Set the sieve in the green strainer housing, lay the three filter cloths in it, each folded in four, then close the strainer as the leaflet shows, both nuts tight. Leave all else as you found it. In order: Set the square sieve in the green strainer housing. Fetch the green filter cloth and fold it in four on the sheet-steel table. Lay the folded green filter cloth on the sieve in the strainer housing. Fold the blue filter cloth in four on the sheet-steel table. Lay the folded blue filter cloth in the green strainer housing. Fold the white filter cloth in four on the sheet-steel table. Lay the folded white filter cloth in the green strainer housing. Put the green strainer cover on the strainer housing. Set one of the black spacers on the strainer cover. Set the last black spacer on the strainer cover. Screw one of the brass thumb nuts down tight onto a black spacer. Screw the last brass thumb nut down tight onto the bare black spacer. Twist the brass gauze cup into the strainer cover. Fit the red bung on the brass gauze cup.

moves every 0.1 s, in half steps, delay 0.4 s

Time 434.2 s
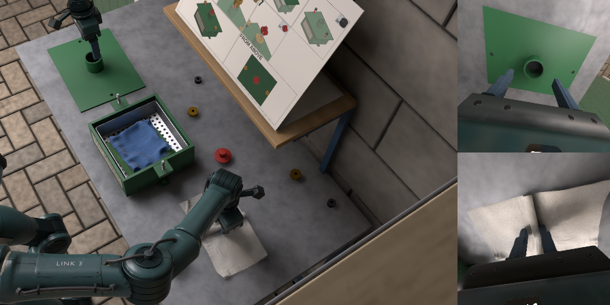C558 R513793378500600500550500414026e478709319 L414772508500600500448500586079e343701493

R498508498500500500497
hold
R500508498500500502497
hold
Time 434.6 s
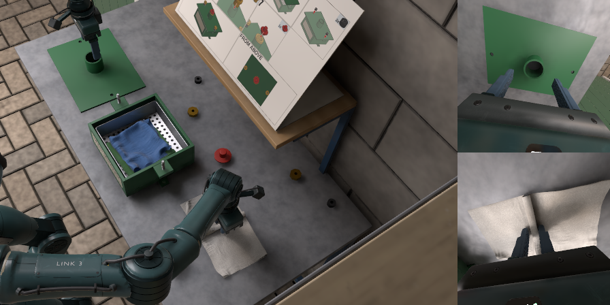C558 R513793378501600500550500414021e478709319 L414772508500600500448500586079e343701493

R500510498500500500497
hold
R500508498498500500497
hold
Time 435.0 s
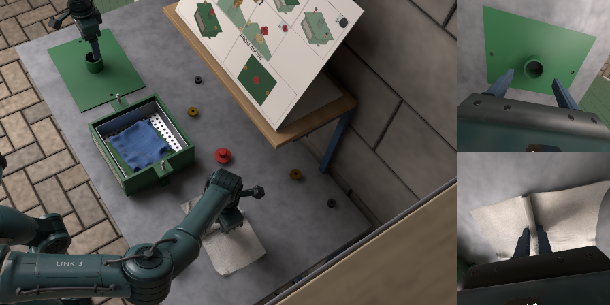C558 R513793378500600501550501414015e478709319 L414772508500600500448500586079e343701493

R498508498500500500497
hold
R500508498500500502497
hold
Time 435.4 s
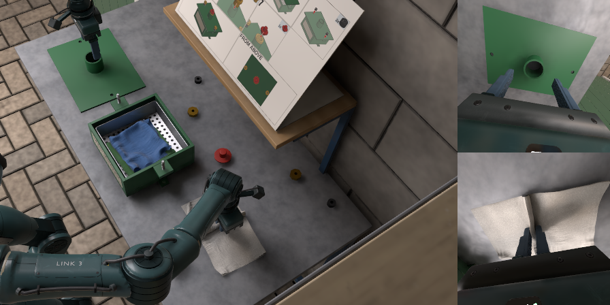C558 R513793378500600500550500414010e478709319 L414772508500600500448500586079e343701493

R499508496498500500500
hold
hold
R500510498500500500507
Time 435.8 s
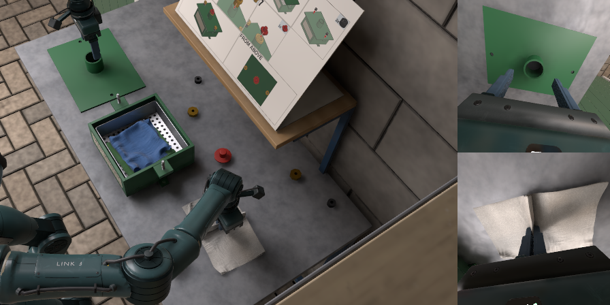C558 R513793379500600501550501414003e478709319 L414772508500600500448500586079e343701493

hold
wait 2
R499510496498500500507
hold
hold
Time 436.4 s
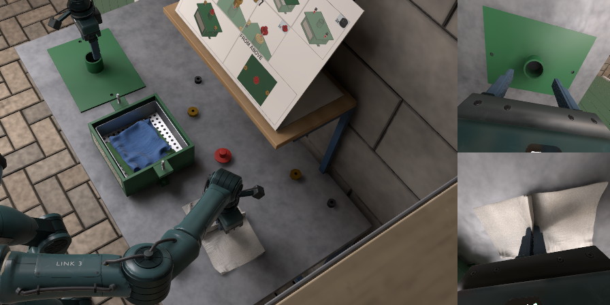C558 R513793379500600501550500414003e478709319 L414772508500600500448500586079e343701493

R499492496
R497472496
R498446498
R498430498
R496424499
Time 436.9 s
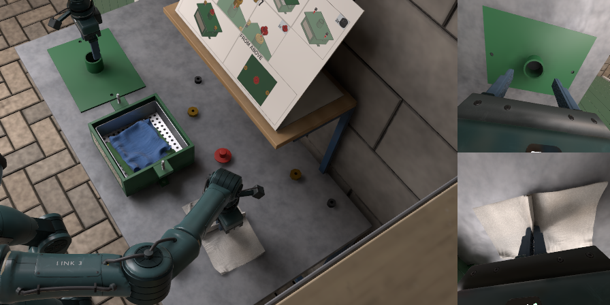C558 R513793378500600500550500414004e478709319 L414772508500600500448500586079e343701493

R495426497502502500500
R493426497504504497500
R491426497503506495500
R488428498503508495500
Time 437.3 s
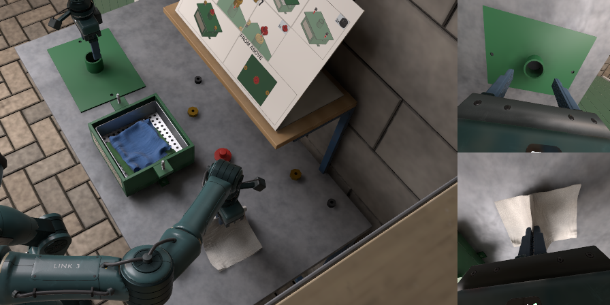C558 R512781378500600500550500414004e479703316 L415772508500600500448500586079e343701493

R488430500503510495500
R487434506505516495500
R484442511507520495500
R484454515507522495500
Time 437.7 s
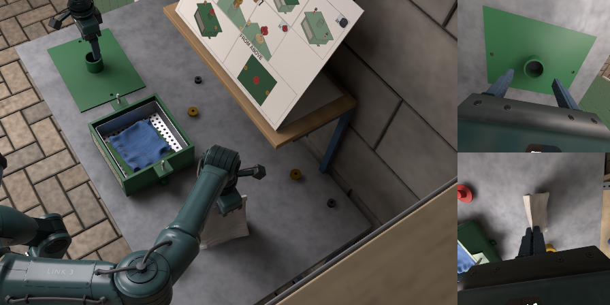C558 R511764377503600502547501412004e479694310 L415772508500600500448500586079e343701493

R486464516508524497500
R487470518508524497500e496478503
R485470517508524497500
R485468517508524497500
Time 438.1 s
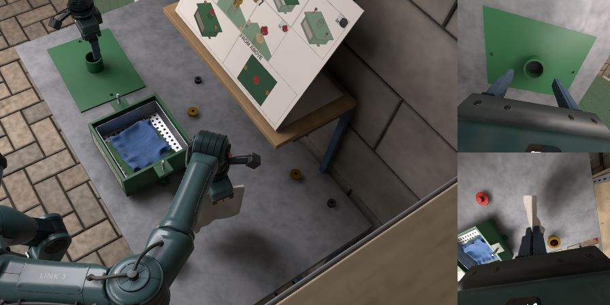C558 R507750379508599506536503407004e478688306 L415772508500600500448500586079e343701493

R486468516506524497500
R487470518506524497500
R487470518508524497500
R483472521508524497500
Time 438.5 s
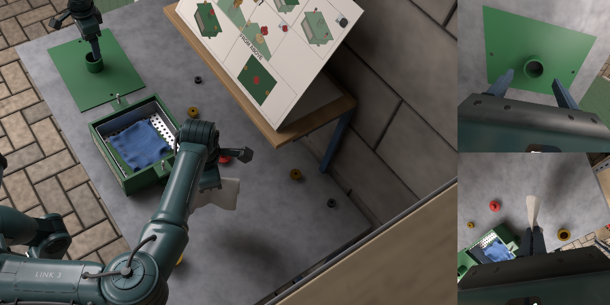C558 R504743383512599510518508402004e477683305 L415772508500600500448500586079e343701493

R482476525508524497500
R479482532508524499500
R478488536508524501500
R475492543508524501500
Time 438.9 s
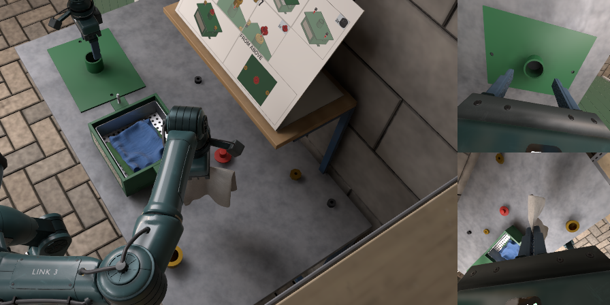C558 R501736387517598512499513401004e476679306 L415772508500600500448500586079e343701493

R473494545508524501500
R471496547508524501500
R471496547508524501500
R471498547508524501500
